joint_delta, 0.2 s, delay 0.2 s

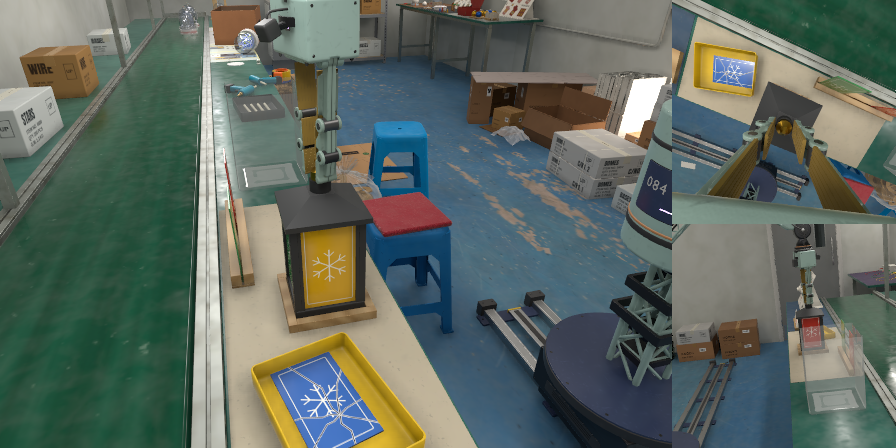R joints -4 46 81 0 53 168, 930 60 274, 0 0 -100, 27 -96 0, 35. Torso joints 160. Base. Camera 1063 739 551, -20 -85 -49, -97 24 -2

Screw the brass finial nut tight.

R500500500500500373504 B500500500
